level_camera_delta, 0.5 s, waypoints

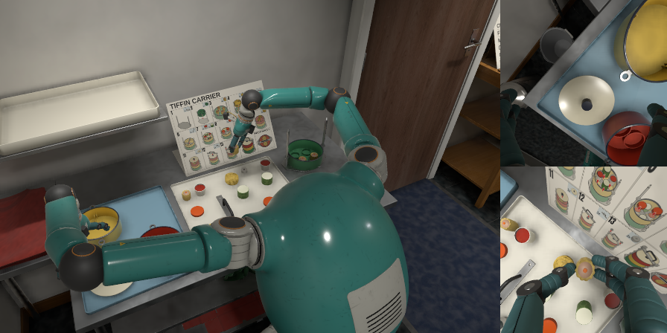R -70 909 1187, -29 95 11, 37 1 93, 23, tips 0 -19 145, 12 20 146, -12 21 147. L -495 935 706, 1 100 1, 38 -1 92, 126, tips 0 95 131, 12 -95 133, -12 -95 134. Base. Camera 1844, -1 65 76, 100 1 0

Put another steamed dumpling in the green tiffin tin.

R657439571500503499485t500504499i500498499m500497499 L500500500500500500500i500500500m500500500 B500500500
